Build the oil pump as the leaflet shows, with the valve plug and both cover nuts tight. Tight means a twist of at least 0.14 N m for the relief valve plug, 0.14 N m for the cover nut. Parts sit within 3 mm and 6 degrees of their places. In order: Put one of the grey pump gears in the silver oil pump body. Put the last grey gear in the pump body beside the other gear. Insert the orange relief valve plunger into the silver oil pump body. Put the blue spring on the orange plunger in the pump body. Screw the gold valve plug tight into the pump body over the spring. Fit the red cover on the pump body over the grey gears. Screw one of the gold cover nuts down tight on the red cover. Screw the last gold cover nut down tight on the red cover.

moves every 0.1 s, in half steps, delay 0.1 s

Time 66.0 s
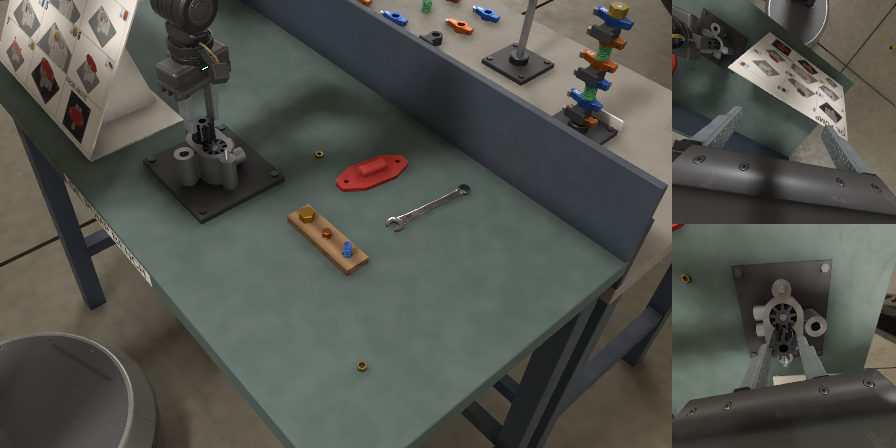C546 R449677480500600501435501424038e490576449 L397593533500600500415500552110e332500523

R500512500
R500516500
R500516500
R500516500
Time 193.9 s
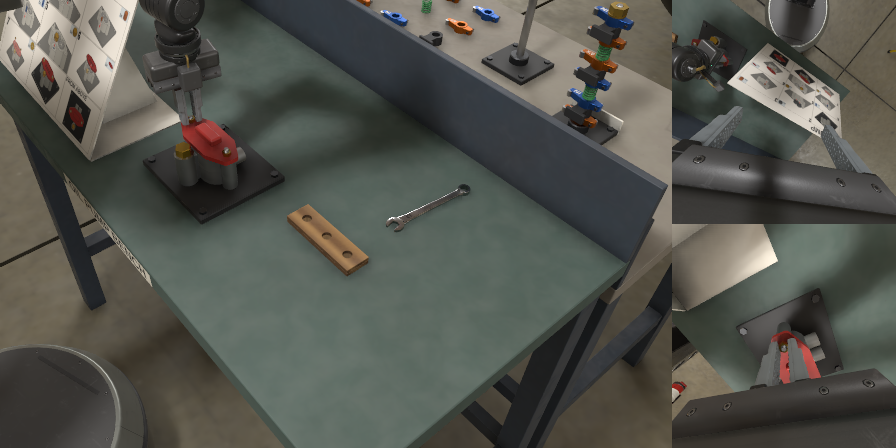C546 R443681487500600500589500546012e480578452 L391593525500600500415500552110e326501514

R500500500500526500500e500496502
R500500502500570500500
R500500502500608500500
R500500502500624500500
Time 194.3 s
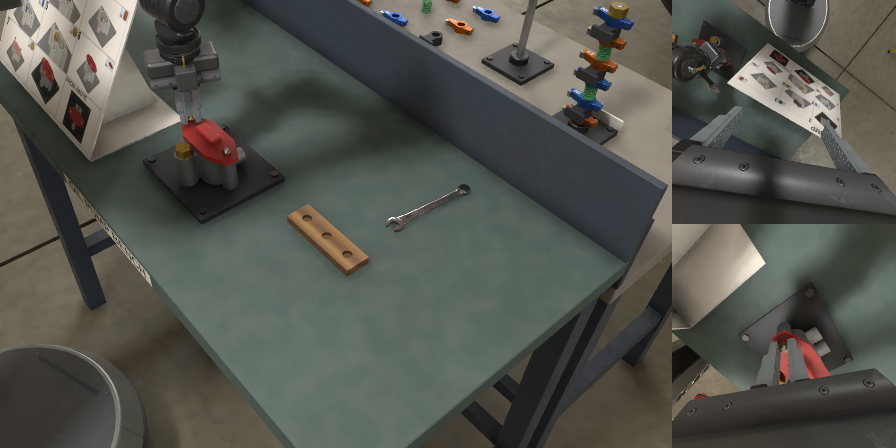C546 R443681487500600500598500521012e480578452 L391593525500600500415500552110e326501514

R502500500500628500500e502510494
R502500500500626500500
R502500500500628500500
R502500500500628500500
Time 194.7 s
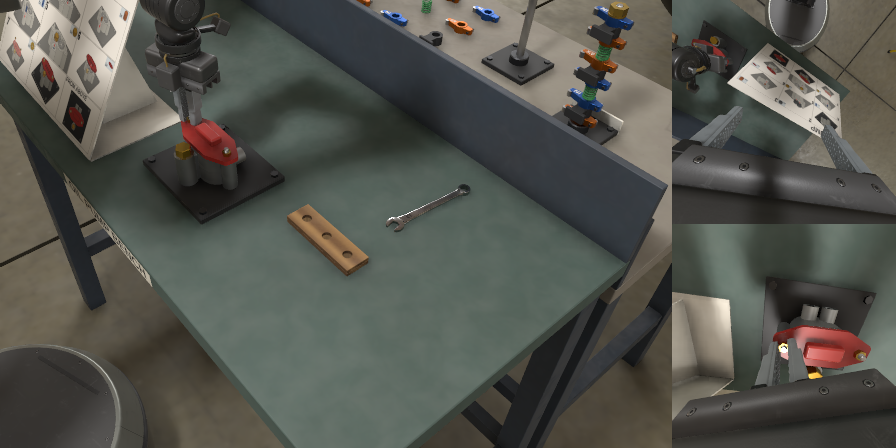C546 R443681487500600500575500433012e480581451 L391593525500600500415500552110e326501514

R502500500500628500500e502510494
R502500500500628500500
R502500498500628500500
R502500498500626498500e502510494
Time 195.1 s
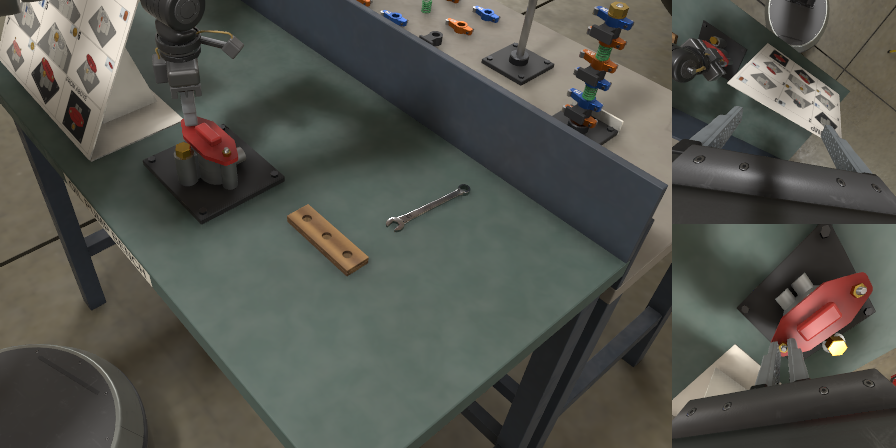C546 R443681487500600500510500401012e481583450 L391593525500600500415500552110e326501514

R500500498500626498500
R500500498500628500500
R500500498500628500500e500512496
R500500498500628500500
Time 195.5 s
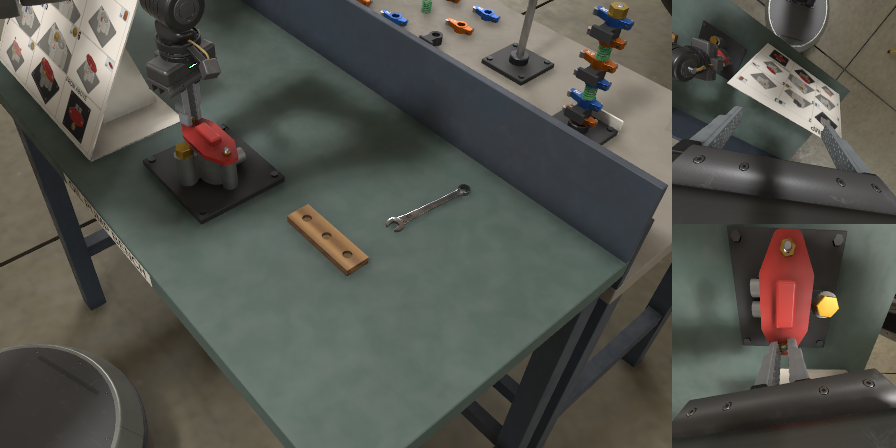C546 R443681488500600500426500433012e481586449 L391593525500600500415500552110e326501514

R500500498500628500500
R498500498500628500500e500508498
R498500498500626500500
R498500498500628500500
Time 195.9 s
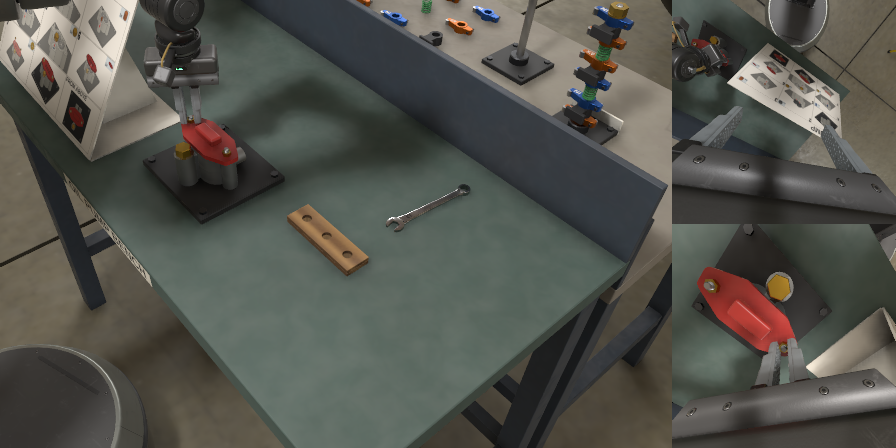C546 R443681488500600500400500500012e481587448 L391593525500600500415500552110e326501514

R498500498500602500500
R498500498500558500500
hold
hold
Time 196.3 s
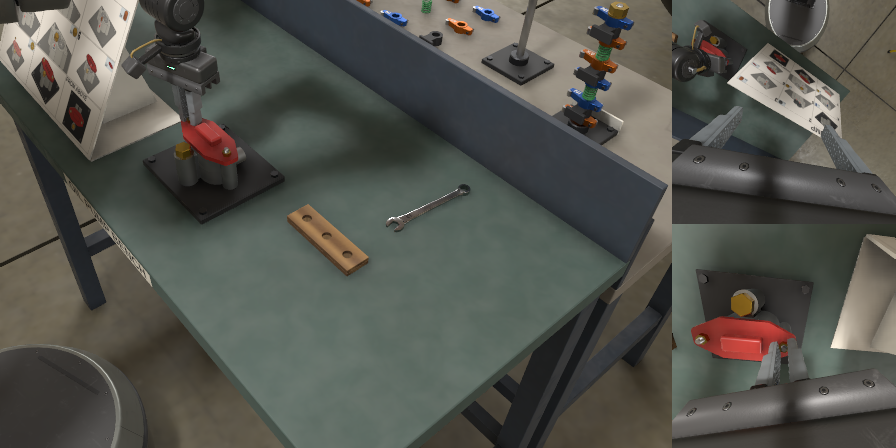C546 R443681488500600500416500554012e481589447 L391593525500600500415500552110e326501514

R498500498500500500500
hold
hold
R498500498500498500510
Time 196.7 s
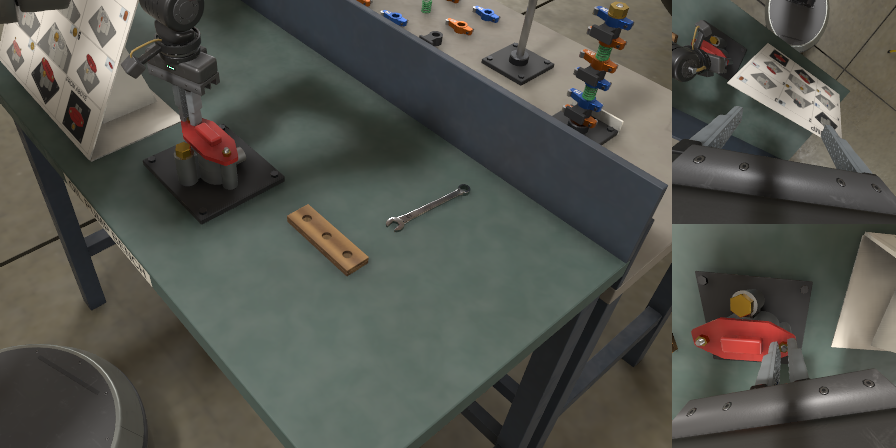C546 R443681488500600500416500555012e481589447 L391593525500600500415500552110e326501514

R498500498500498500509
hold
hold
R500498502500492500500
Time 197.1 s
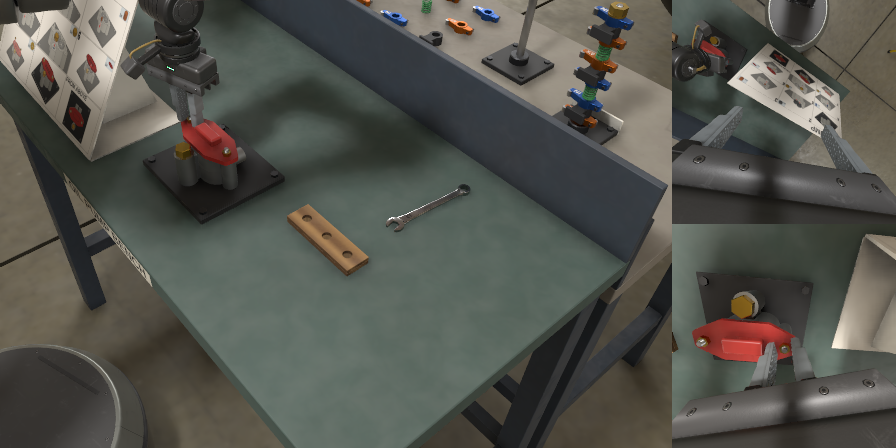C546 R443681487500600500416500554021e481589447 L391593525500600500415500552110e326501514

R500498502500454500500e500490504
R498500500500410500500
R498500500500380500500
R500500500500374500500e500486504
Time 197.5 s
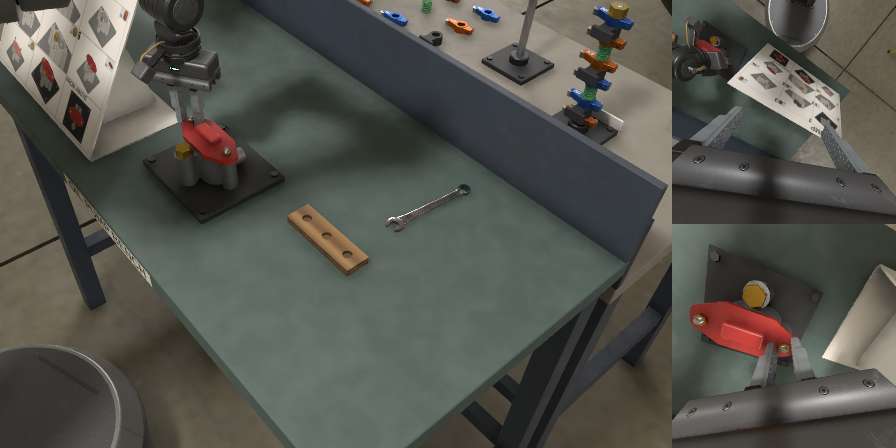C546 R442681487500600500402500520021e481588448 L391593525500600500415500552110e326501514

R500498500500374500500
R500500500500374500500
R500500500500372500500
R500500500500372500500e498490506
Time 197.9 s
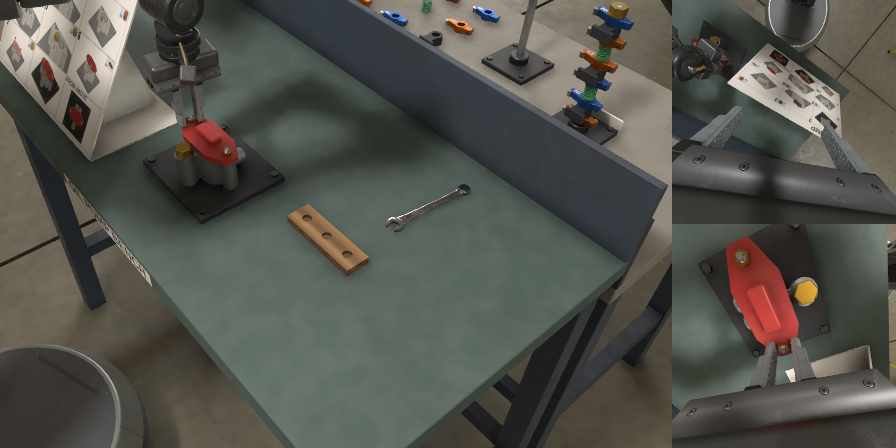C546 R442681487500600500426500432021e481586449 L391593525500600500415500552110e326501514

R500500500500372500500
R500500500500372500500
R500500500500372500500e497484508
R500498500500374498500
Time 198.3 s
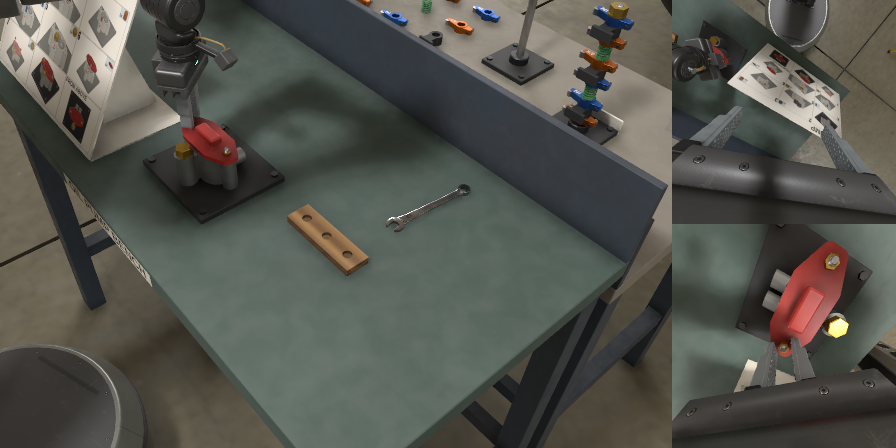C546 R443681487499600500501500400021e481584449 L391593525500600500415500552110e326501514

R500498500500374498500
R500500500500372500500
R500500500500372500500
R500500500500374500500e497482508
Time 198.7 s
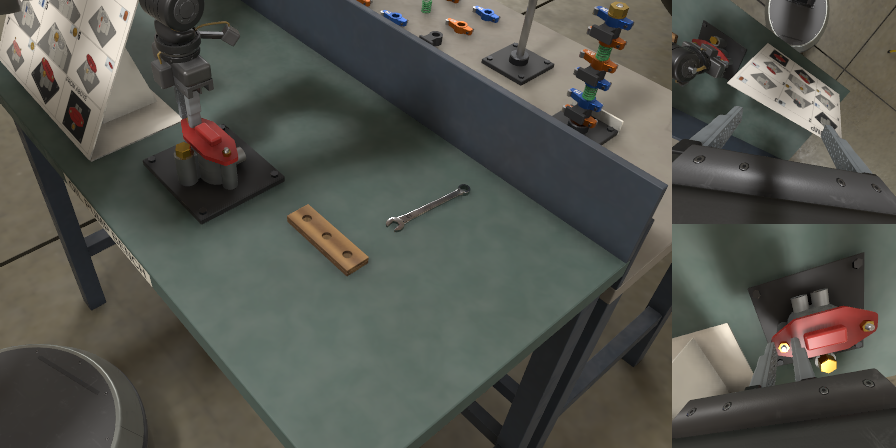C546 R443681487500600500575500434021e480582451 L391593525500600500415500552110e326501514

R500500500500374500500
R500500500500372500500
R498498500500372500500
R498498500500380500500
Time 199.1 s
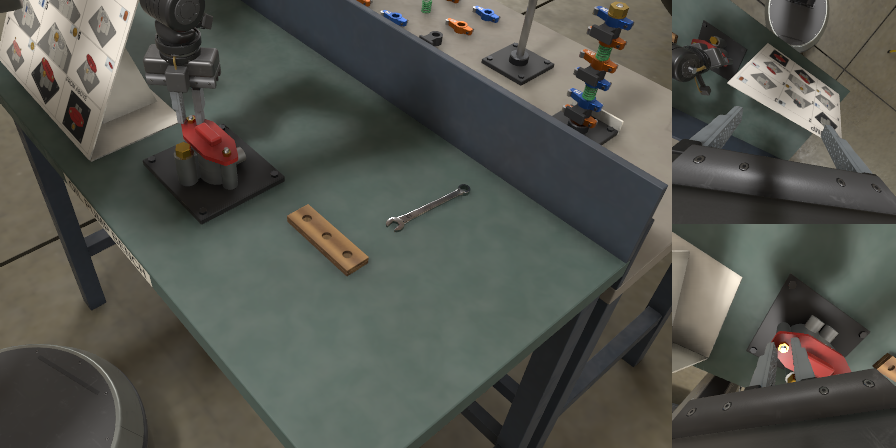C546 R443681487500600500599500511021e480579452 L391593525500600500415500552110e326501514

R500500500500418500500
hold
R500500500
hold
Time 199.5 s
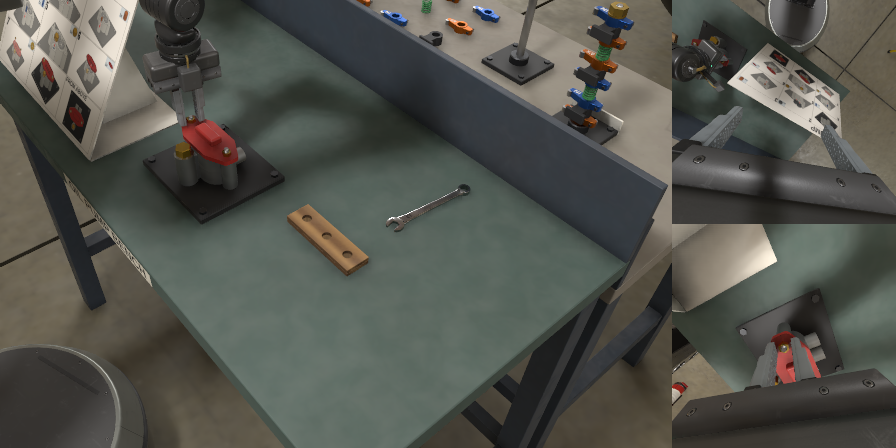C546 R443681488500600500589500546021e480578452 L391593525500600500415500552110e326501514

hold
R500500500500500500479
hold
hold
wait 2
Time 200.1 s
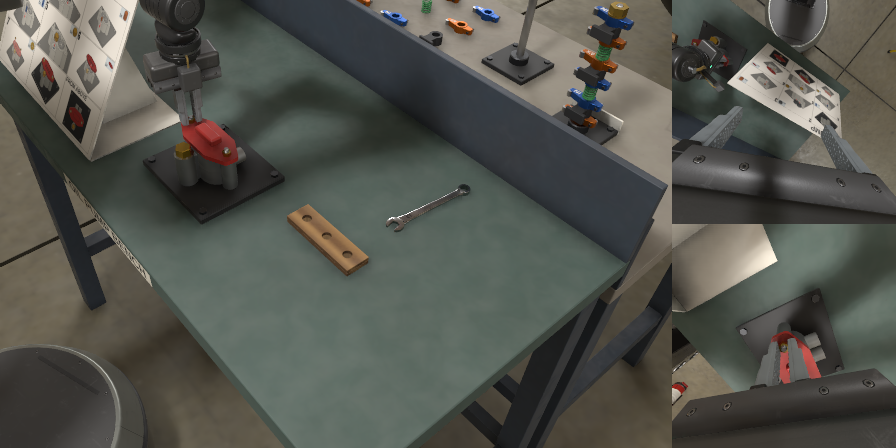C546 R443681487500600500589500546012e480578452 L391593525500600500415500552110e326501514

hold
R500500500500524500500e500496502
R500500500500570500500
R500500502500608500500
R500500502500624500500
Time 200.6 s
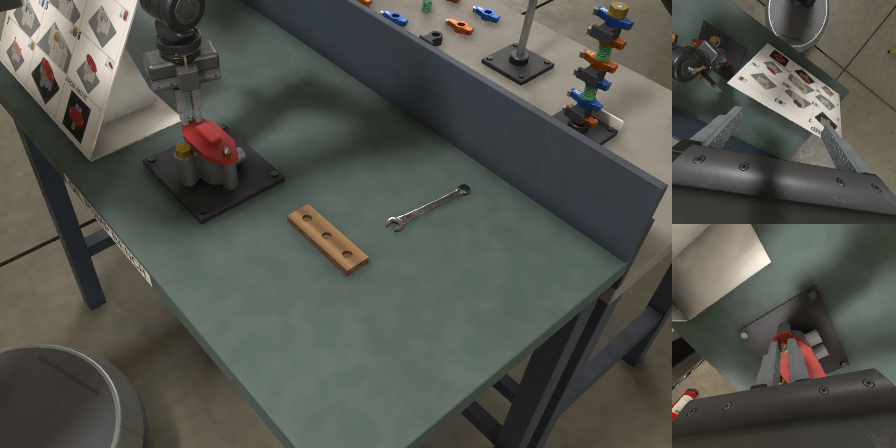C546 R443681487500600500596500529012e480578452 L391593525500600500415500552110e326501514

R500500500500626500500e502512494
R502500500500628500500
R502500500500628500500
R502500500500628500500e502508494
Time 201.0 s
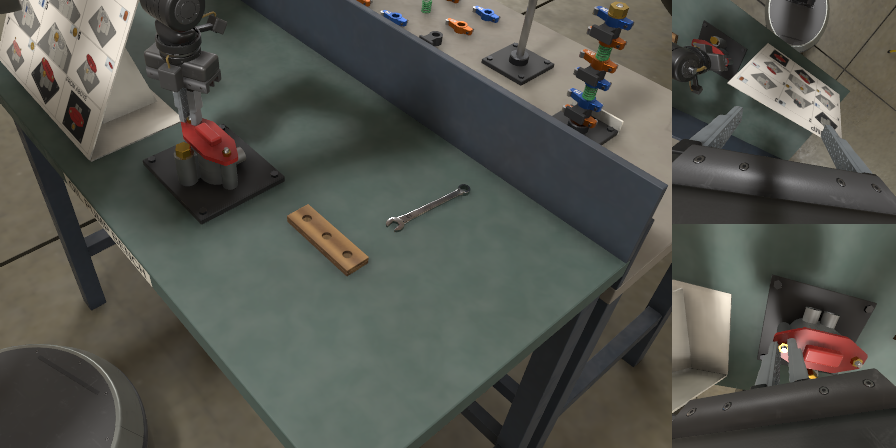C546 R443681487500600500581500441012e480582451 L391593525500600500415500552110e326501514

R502500500500626500500
R502500498500626500500
R500500498500628500500
R500500498500628500500
